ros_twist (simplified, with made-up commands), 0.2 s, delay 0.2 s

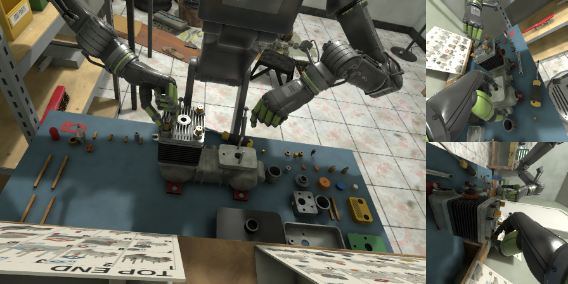R 463 -186 218, 76 31 -57, -35 94 5, 0, tips 13 40 122, 16 60 124, 6 44 64, -10 41 57, -22 40 52. L 371 72 182, -1 0 -100, -31 95 0, 39, tips 15 -10 124, 15 -84 125, 7 -43 74, -10 -40 66, -21 -39 60. Base. Camera 891 -154 662, -66 13 -74, -1 98 18

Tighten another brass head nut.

right_twist: {linear: {x: -0.001, y: -0.003, z: -0.002}, angular: {x: 0.01, y: 0.02, z: -0.12}}
right_gripper: {position: 0.000}
right_thumb: {thumb_x: 0.000, thumb_y: 0.000, thumb_z: 0.000}
right_index: {index_x: 0.000, index_y: 0.000, index_z: 0.000}
right_middle: {middle_x: 0.000, middle_y: 0.000, middle_z: 0.000}
right_ring: {ring_x: 0.001, ring_y: 0.006, ring_z: -0.004}
right_little: {little_x: 0.000, little_y: 0.000, little_z: 0.000}
left_twist: {linear: {x: 0.000, y: 0.000, z: 0.000}, angular: {x: 0.00, y: 0.00, z: 0.00}}
left_gripper: {position: 0.039}
left_thumb: {thumb_x: 0.000, thumb_y: 0.000, thumb_z: 0.000}
left_index: {index_x: 0.000, index_y: 0.000, index_z: 0.000}
left_middle: {middle_x: 0.000, middle_y: 0.000, middle_z: 0.000}
left_ring: {ring_x: 0.000, ring_y: 0.000, ring_z: 0.000}
left_little: {little_x: 0.000, little_y: 0.000, little_z: 0.000}
cmd_vel: {linear: {x: 0.000, y: 0.000}, angular: {z: 0.00}}
